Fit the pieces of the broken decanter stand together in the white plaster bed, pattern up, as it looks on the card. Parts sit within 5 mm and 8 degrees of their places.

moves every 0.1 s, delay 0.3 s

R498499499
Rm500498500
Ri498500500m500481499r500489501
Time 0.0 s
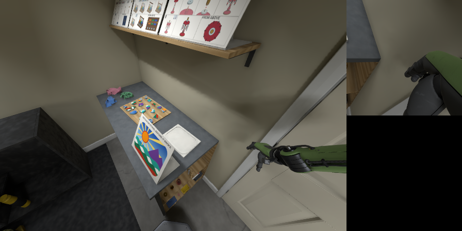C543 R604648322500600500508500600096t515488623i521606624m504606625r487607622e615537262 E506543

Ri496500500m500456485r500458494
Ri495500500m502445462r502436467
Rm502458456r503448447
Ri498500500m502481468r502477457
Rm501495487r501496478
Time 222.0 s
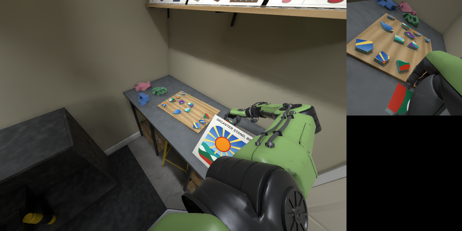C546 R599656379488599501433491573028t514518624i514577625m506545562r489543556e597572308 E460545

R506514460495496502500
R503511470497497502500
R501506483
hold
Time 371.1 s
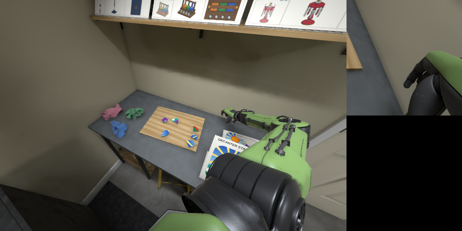C546 R596666399506595531473472592038t515511624i515583625m506544574r490541566e596583299 E460545

R495485505508529507500
R495486502507528508500
R495489500506528508500
R494492499504528509500
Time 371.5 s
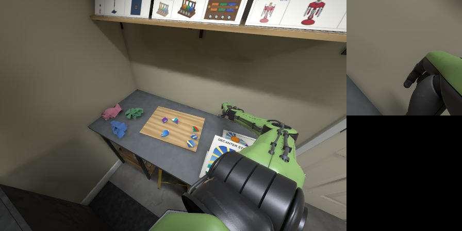C546 R594661411511592539514460591038t515510624i515583625m506544574r490540566e592590300 E460545

R493493499503528510500
R492491499501529511500
R491491495500528512500
R488491490498527512500
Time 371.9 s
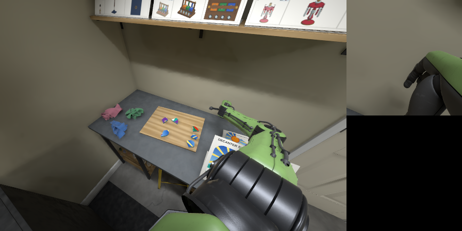C546 R592657414515591539553459575038t515510624i515583625m506544574r490540566e586596303 E460545

R487494483497527512500
R484497478495527513500
R479501473494526513500
R474505469492526513500
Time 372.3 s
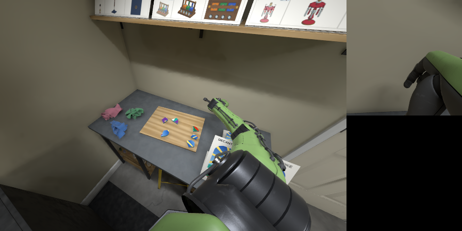C546 R587656414513594532583472548038t515510624i515583625m506544574r490540566e574603309 E460545

R470510464490525512500
R465514459488525511500
R460518453486523510500
R457521449484522508500
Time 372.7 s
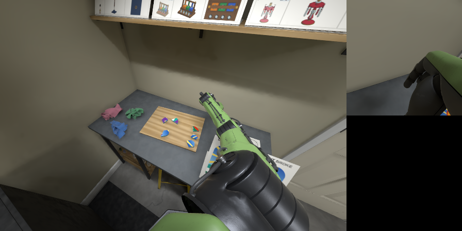C546 R576659407506598519599491515038t515510624i515583625m506544574r490540566e560605315 E460545

R456523446484519506500
R458524445484517504500
R463522446485513502500
R470517450487510501500
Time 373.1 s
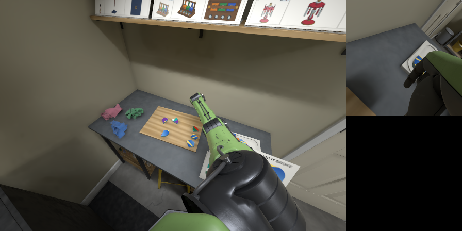C546 R558669392496600498598503483038t515510624i515583625m506544574r490540566e546606320 E460545

R478512457490507500500
R485507465493505499500
R493502474
hold
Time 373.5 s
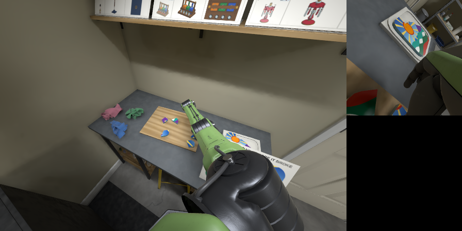C546 R543679375493597479594499465038t515510624i515583625m506544574r490540566e533607320 E460545

R502495486
hold
R502495487500500501500
R502500487499501503500
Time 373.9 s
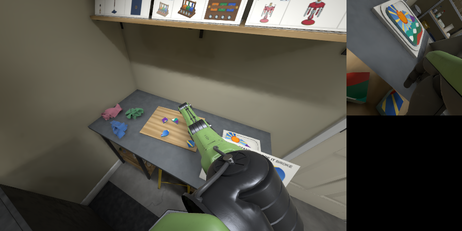C546 R540681370493596474593497463038t515510624i515583625m506544574r490540566e529609319 E460545

R501504485500502504500
R500505485
R500503485502500501500
R501501486502500500500
R501497487503500500500
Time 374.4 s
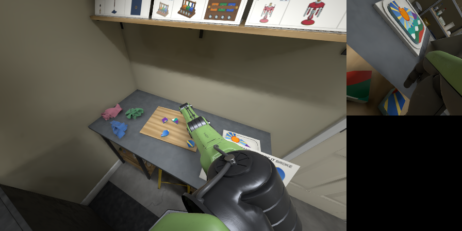C546 R540684370490596473592499461038t515510624i515583625m506544574r490540566e527605322 E460545

hold
hold
hold
hold
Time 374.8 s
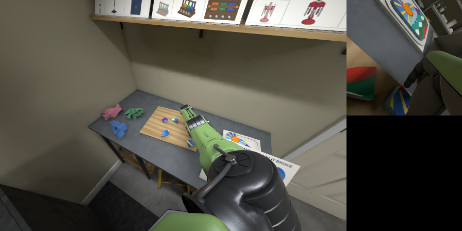C546 R540687370489596475592500461038t515510624i515583625m506544574r490540566e526605322 E460545

Rt500509500i500491500
Rt500512500i500488500
Rt500507500i500492500
Rt500503500m500500499r500500499
Rt501507499i501493499m500500497r500500497
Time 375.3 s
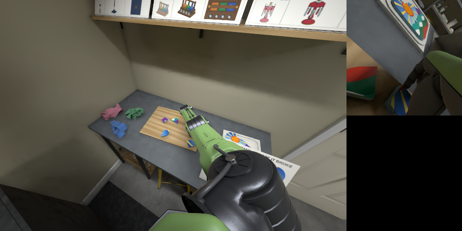C546 R540687370489596476592500461032t515514624i515579625m506544574r490540566e526605322 E460545

Rt501510498i501490498
R501491486500500500500m500500497r500500497
R501488486499500500500t500512498i501488498m500500497r500500497
R501483486498500500500m500500497
R501478487497500500500m500500497r500500497
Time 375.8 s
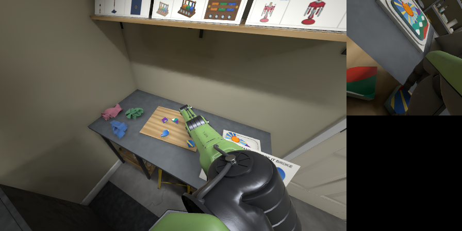C546 R540687370489596475592500461027t515518624i515575625m506544571r490540563e526605322 E460545

R501478487t501512498m500500497r500500497
R501485486499499500500
Rm500500497r500501497
hold
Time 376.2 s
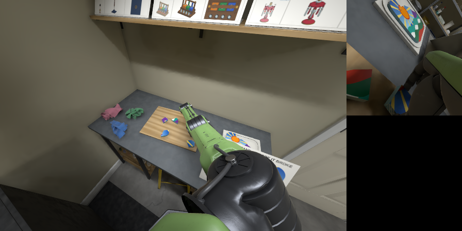C546 R540682370490595472592498461026t514518624i515575625m506544568r490540560e527605322 E460545

hold
R502493486m500501498r500501499
hold
R501492486500500499500
R502491488501500499500
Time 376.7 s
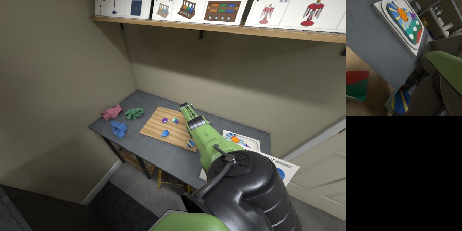C546 R540682370490595471592498462026t515518624i515575625m506544565r490541557e527605322 E460545

R508487496504498500500
R517482507507495502500
R527477517511491503500
R535473525514487502500e526491503
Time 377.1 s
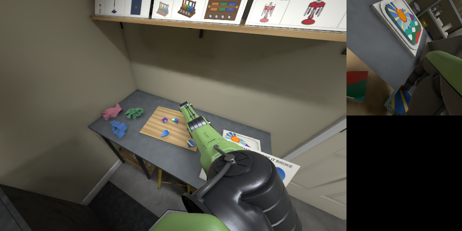C546 R540680370491595471592497462027t515518624i515575625m506545563r490542556e528606321 E460545

R541471529516482500500
R545472529516479497500
R546471527516477495500
R545475523515475493500
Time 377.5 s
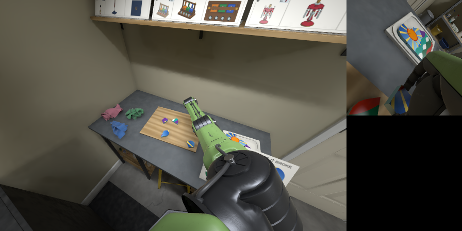C546 R549674382491598483596504473027t515518624i515575625m506545563r490542556e535604322 E460545

R541479519514474491500
R537481515512474490500
R533484511510473489500
R530487508509473488500
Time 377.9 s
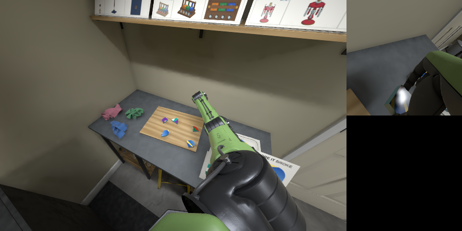C546 R566664400499600502600501505027t515518624i515575625m506545563r490542556e550604319 E460545

R526490504508473488500
R523491501506473487500
R520493499504473487500
R517494497503473487500
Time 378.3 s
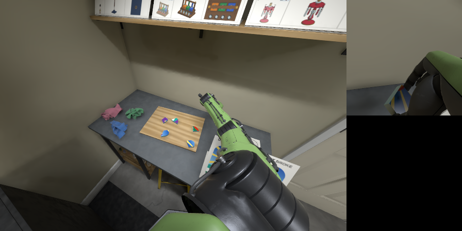C546 R579659411510598519590483541027t515518624i515575625m506545563r490542556e563605314 E460545

R513495494502473488500
R511496492502472488500
R510498490500472488500
R509500489499472488500
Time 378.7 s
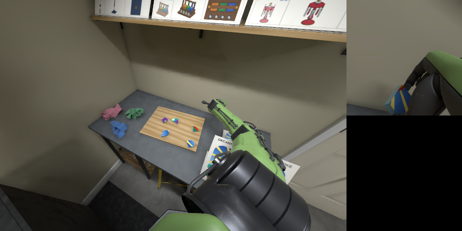C546 R586658415518594530564466569027t515518624i515575625m506545563r490542556e575603307 E460545

R506503486499473489500
R504506481498473489500
R502508473497473490500
R501506467496472490500
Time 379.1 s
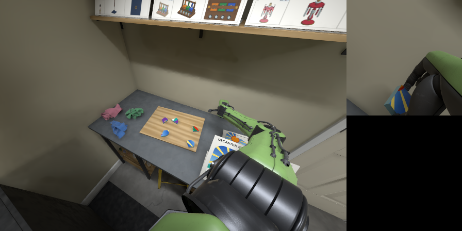C546 R590657414520590538524458587027t515518624i515575625m506545563r490542556e587595302 E460545

R500502462495472491500
R499497460494472491500
R499493458493472492500
R498489458492471492500
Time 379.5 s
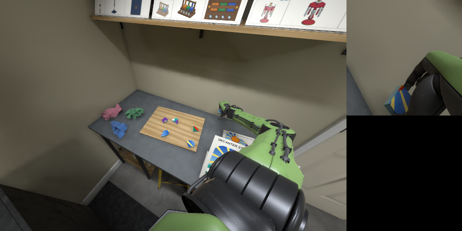C546 R592660411518589541483462591027t515518624i515575625m506545563r490542556e591590301 E460545

R498485459492471492500
R496481460491472493500
R494478461490472493500
R492475463490473493500
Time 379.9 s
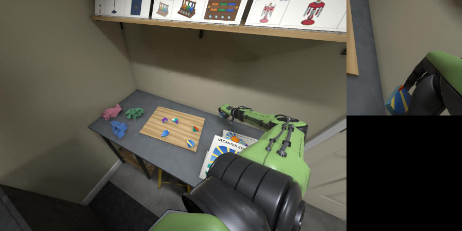C546 R593661402513591539444474579027t515518624i515575625m506545563r490542556e595582301 E460545

R490473466490475494500
R489473470491478495500
R489475474493483496500
R489479477495488497500
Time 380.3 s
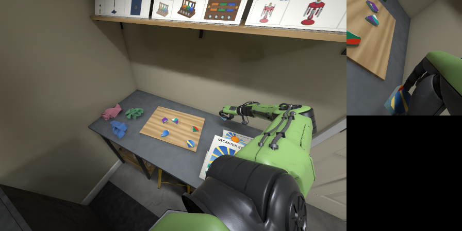C546 R593657393508594533416489553027t515518624i515575625m506545563r490542556e595571305 E460545

R491484481497493498500
R492488482
hold
hold
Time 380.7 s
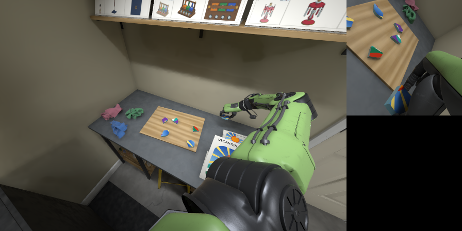C546 R591651388507597525405499530027t515518624i515575625m506545563r490542556e592564310 E460545

B500500501
B500500509
B500500524
R492490485 B500500542
